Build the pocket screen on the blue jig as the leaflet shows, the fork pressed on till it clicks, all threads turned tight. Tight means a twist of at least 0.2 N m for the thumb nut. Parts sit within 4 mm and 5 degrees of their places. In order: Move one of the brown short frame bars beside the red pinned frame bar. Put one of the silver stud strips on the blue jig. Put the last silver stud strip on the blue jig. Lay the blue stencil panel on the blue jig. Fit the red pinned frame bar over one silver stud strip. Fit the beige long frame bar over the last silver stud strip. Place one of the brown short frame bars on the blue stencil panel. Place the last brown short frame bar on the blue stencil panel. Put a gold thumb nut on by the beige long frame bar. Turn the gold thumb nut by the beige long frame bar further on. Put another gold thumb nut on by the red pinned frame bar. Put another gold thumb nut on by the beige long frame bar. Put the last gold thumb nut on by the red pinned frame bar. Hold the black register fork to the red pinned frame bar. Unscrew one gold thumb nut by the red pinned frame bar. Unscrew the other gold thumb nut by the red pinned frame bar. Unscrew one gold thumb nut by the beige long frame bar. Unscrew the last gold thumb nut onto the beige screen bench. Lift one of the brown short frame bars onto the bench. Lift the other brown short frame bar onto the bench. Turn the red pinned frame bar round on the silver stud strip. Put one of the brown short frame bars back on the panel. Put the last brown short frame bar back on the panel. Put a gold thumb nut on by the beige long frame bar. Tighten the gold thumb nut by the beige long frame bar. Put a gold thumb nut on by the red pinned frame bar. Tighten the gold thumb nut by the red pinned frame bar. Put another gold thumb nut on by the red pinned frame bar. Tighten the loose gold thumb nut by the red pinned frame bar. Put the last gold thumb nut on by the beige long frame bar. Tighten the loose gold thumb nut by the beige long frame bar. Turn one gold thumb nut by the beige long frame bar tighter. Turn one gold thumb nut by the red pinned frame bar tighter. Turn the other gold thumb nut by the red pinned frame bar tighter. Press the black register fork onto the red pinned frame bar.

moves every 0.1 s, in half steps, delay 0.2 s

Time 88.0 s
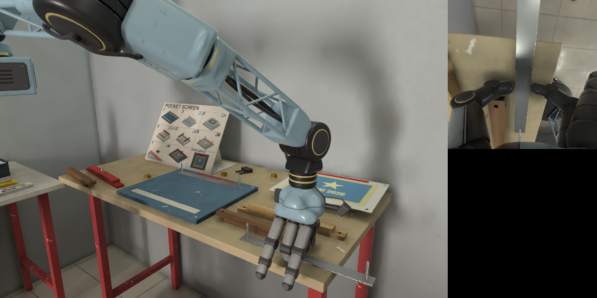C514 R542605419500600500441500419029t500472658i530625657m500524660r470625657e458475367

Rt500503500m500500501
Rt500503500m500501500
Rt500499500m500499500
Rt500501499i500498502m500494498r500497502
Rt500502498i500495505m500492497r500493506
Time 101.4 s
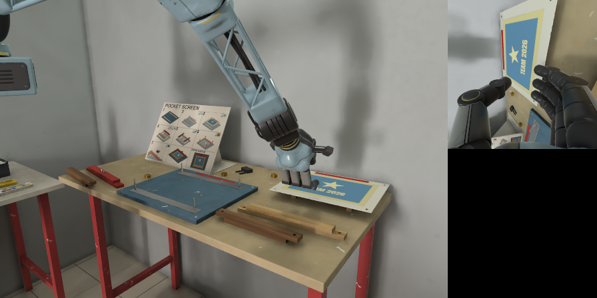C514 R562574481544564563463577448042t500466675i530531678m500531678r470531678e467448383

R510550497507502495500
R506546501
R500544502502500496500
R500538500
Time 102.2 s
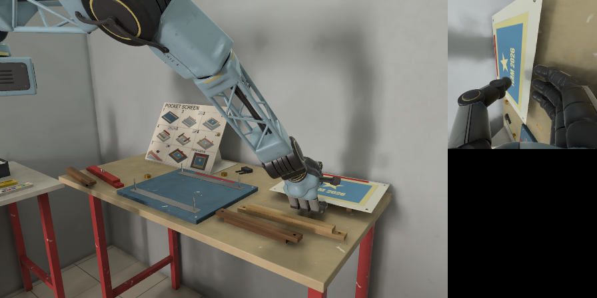C514 R566591480548557567467582453042t500466675i530531678m500531678r470531678e468471381

R498500500
hold
hold
Rt500501500i500501500m500501500r500501500
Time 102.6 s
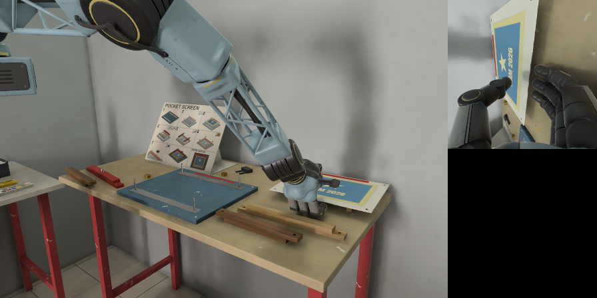C514 R566592480548557567467582453042t500466675i530531678m500531678r470531678e467473381

Rt500504501
Rt500512496
Ri500501500
Rt500512496
Rt500510497
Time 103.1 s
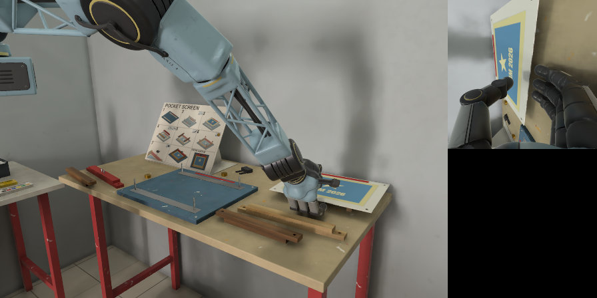C514 R566592480548557567467582453034t500474673i530532678m500532678r470532678e467473381

Rt500508497
Rt500508497
Rt500507498
Rt500507498
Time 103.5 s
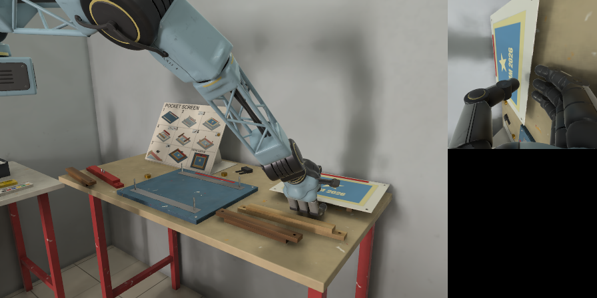C514 R566592480548557567467582453025t500484670i530533678m500532678r470532678e467473381

Rt500506498
Rt500506498
Rt500506498
Rt500506499
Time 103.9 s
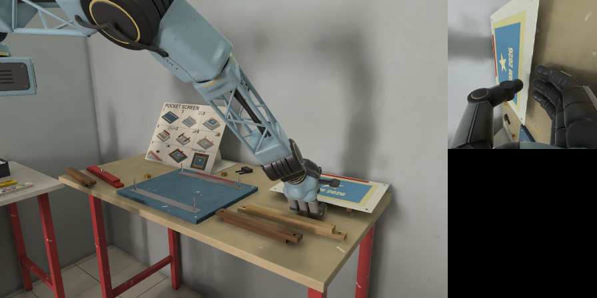C514 R566592480548557567467582453019t500490668i530533678m500532678r470532678e467473381

R500502502t500506498
R500504504t500506498
R500508504t500506498
R500508502t500506498
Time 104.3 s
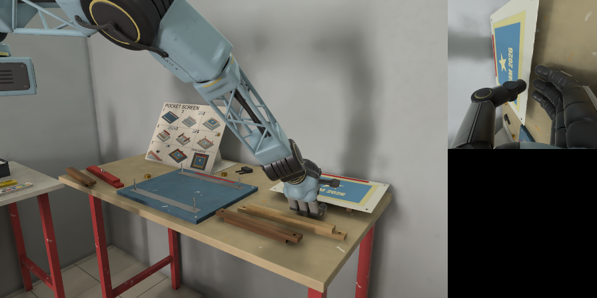C514 R566592480548557567467582453012t500497666i530533678m500532678r470532678e467473381

R500508500t500506498
R500506500t500506498
R500506500t500506498
R500506500t500506497
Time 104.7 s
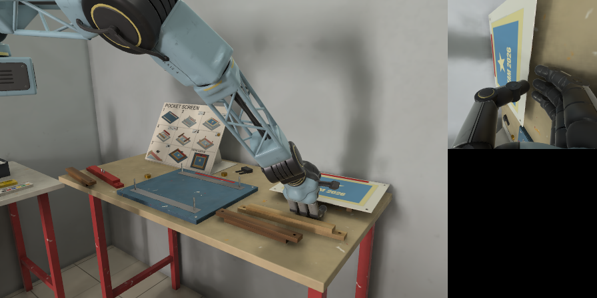C514 R566594481548557567467582453005t500504664i530533678m500532678r470532678e468474382

R500506500t500506497
R500500500t500505498m500501501r500502501
Ri500501501m500503501r500503501
Rt500502499r500504501
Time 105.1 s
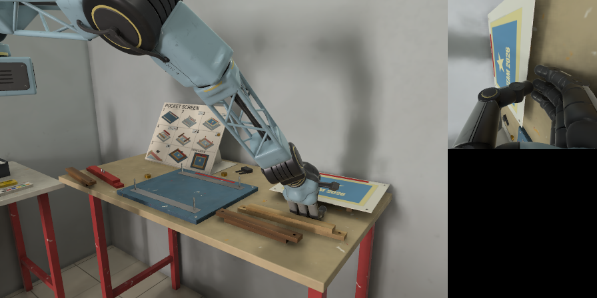C514 R566594481548558567467582453000t500510661i530532678m500531678r470531678e468475382

Rt500502498m500501500
Rt500499500
Rt500497500i500500499r500503500
hold
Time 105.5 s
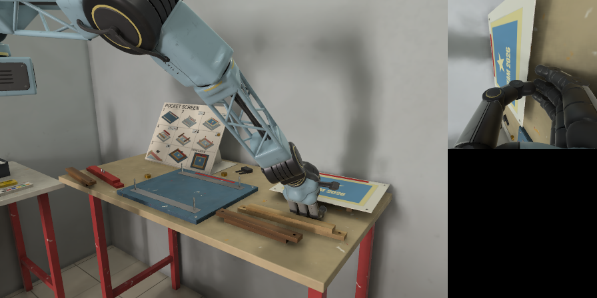C514 R566594481548558566467582453000t500513659i530533679m500533678r470533678e468474382

Rm500500499
Rt500500499
hold
Rt500502498
hold
Rt500502498m500500501r500502500
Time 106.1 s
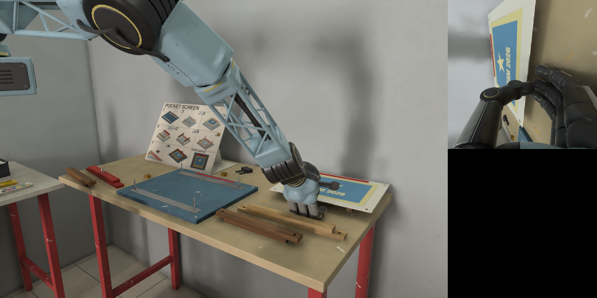C514 R566594481548558567467582453000t500511658i530533678m500532677r470533678e468474382

Rt500501498
Rt500500499
R500500500t500499500
Rr500503500
Rt500499499
Rt500500499r500503501
hold
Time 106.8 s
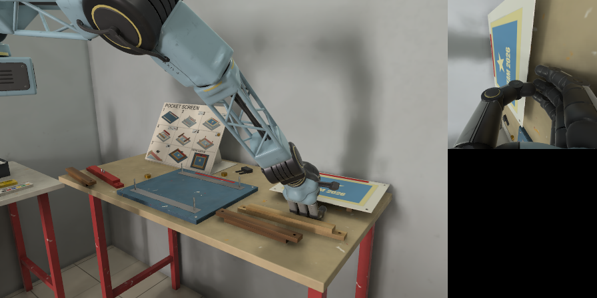C514 R566594481548558566467582453000t500512656i530533678m500532678r470532678e468474382

Rt500501498
Rt500501498r500502501
Rt500502498r500501500
Rt500502498
Rt500502498
Rt500500499r500500499
R502500502t500500498
